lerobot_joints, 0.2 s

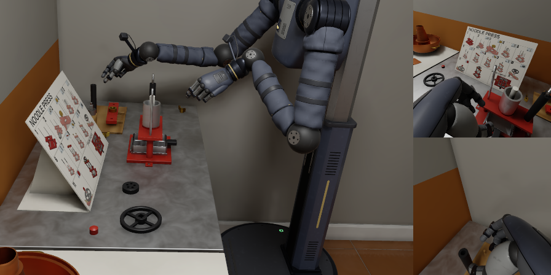R joints 31 17 -25 74 -18 -64 117, 714 -291 168, 66 17 -73, 25 -97 0, 27, tips 15 17 124, 15 76 125, 6 43 74, -10 40 66, -21 39 60. L joints 3 16 -56 135 -36 -94 108, 393 34 238, 48 -46 -75, -70 -71 -1, 18, tips 15 -24 124, 15 -70 125, 6 -43 74, -10 -40 66, -22 -39 59. Torso joints 784. Base. Camera 525 1421 738, -12 -90 -42, -99 9 9
{"right_j1.pos": 31.2, "right_j2.pos": 16.9, "right_j3.pos": -24.9, "right_j4.pos": 73.6, "right_j5.pos": -18.1, "right_j6.pos": -64.0, "right_j7.pos": 116.5, "right_grip.pos": 28, "right_thumb_x.pos": 15.3, "right_thumb_y.pos": 17.1, "right_thumb_z.pos": 124.2, "right_index_x.pos": 15.5, "right_index_y.pos": 75.9, "right_index_z.pos": 125.5, "right_middle_x.pos": 5.8, "right_middle_y.pos": 43.0, "right_middle_z.pos": 74.1, "right_ring_x.pos": -9.8, "right_ring_y.pos": 39.8, "right_ring_z.pos": 65.9, "right_little_x.pos": -21.3, "right_little_y.pos": 38.9, "right_little_z.pos": 59.5, "left_j1.pos": 2.5, "left_j2.pos": 16.2, "left_j3.pos": -56.2, "left_j4.pos": 135.2, "left_j5.pos": -35.7, "left_j6.pos": -93.7, "left_j7.pos": 107.5, "left_grip.pos": 18, "left_thumb_x.pos": 15.4, "left_thumb_y.pos": -23.8, "left_thumb_z.pos": 124.5, "left_index_x.pos": 15.4, "left_index_y.pos": -69.9, "left_index_z.pos": 125.5, "left_middle_x.pos": 6.4, "left_middle_y.pos": -43.2, "left_middle_z.pos": 74.2, "left_ring_x.pos": -9.6, "left_ring_y.pos": -40.3, "left_ring_z.pos": 66.1, "left_little_x.pos": -21.7, "left_little_y.pos": -39.4, "left_little_z.pos": 59.4, "t1.pos": 783.6, "forward.pos": 0.0, "left.pos": 0.0, "turn_left.pos": 0.0}

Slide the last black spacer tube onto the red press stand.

{"right_j1.pos": 31.8, "right_j2.pos": 16.2, "right_j3.pos": -25.1, "right_j4.pos": 71.8, "right_j5.pos": -18.8, "right_j6.pos": -63.3, "right_j7.pos": 117.2, "right_grip.pos": 28, "right_thumb_x.pos": 15.4, "right_thumb_y.pos": 18.5, "right_thumb_z.pos": 124.2, "right_index_x.pos": 15.4, "right_index_y.pos": 74.9, "right_index_z.pos": 125.5, "right_middle_x.pos": 5.7, "right_middle_y.pos": 43.1, "right_middle_z.pos": 74.2, "right_ring_x.pos": -9.9, "right_ring_y.pos": 39.8, "right_ring_z.pos": 65.8, "right_little_x.pos": -21.0, "right_little_y.pos": 38.8, "right_little_z.pos": 59.6, "left_j1.pos": 2.6, "left_j2.pos": 16.2, "left_j3.pos": -56.2, "left_j4.pos": 135.2, "left_j5.pos": -35.6, "left_j6.pos": -93.7, "left_j7.pos": 107.5, "left_grip.pos": 19, "left_thumb_x.pos": 15.4, "left_thumb_y.pos": -23.5, "left_thumb_z.pos": 124.5, "left_index_x.pos": 15.5, "left_index_y.pos": -69.8, "left_index_z.pos": 125.5, "left_middle_x.pos": 6.4, "left_middle_y.pos": -43.5, "left_middle_z.pos": 73.7, "left_ring_x.pos": -9.7, "left_ring_y.pos": -39.7, "left_ring_z.pos": 65.7, "left_little_x.pos": -21.4, "left_little_y.pos": -39.3, "left_little_z.pos": 58.7, "t1.pos": 783.6, "forward.pos": 0.0, "left.pos": 0.0, "turn_left.pos": 0.0}
